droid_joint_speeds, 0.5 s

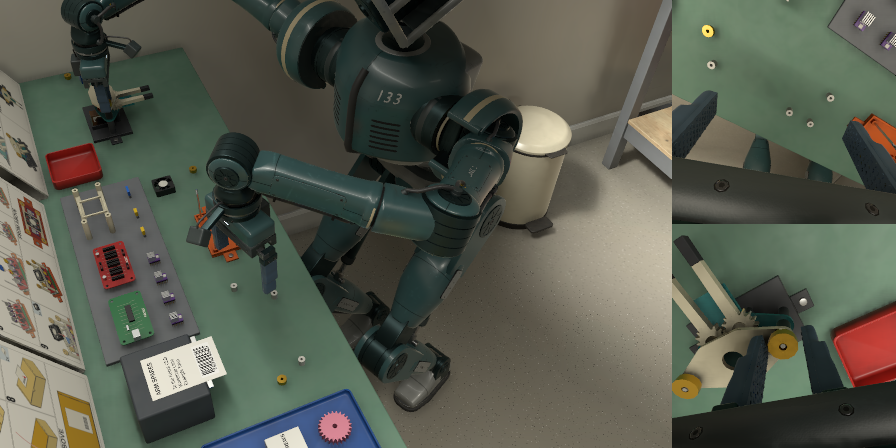R joints -27 109 27 92 -73 88 -138, 415 -484 912, 0 0 -100, 53 85 0, 31. L joints 109 28 -89 79 -75 103 -127, 508 134 992, 0 0 -100, 0 -100 0, 110. Torso joints 258. Base. Camera 907 759 1839, -48 -50 -72, -74 68 2

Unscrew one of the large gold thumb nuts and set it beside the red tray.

[0.07, 0.08, -0.15, -0.01, 0.09, -0.08, 2.07, 0.72, 0.00, 0.00, 0.00, 0.00, 0.00, 0.00, 0.00, 0.00, 0.000, 0.000, 0.000, 0.000]
